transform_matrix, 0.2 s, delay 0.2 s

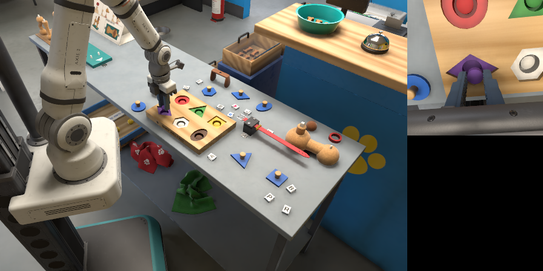R 355 240 61, 0 0 -100, 54 -84 1, 23. Base. Camera 297 -693 814, 16 69 -70, 98 -22 0
matrix: 0.841 0.542 0.005 0.355 0.542 -0.841 -0.005 0.240 0.001 0.006 -1.000 0.061; gripper: 0.023
base: 0.000 0.000 0.000

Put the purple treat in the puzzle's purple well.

matrix: 0.841 0.540 0.003 0.352 0.540 -0.841 0.000 0.245 0.003 0.001 -1.000 0.055; gripper: 0.019
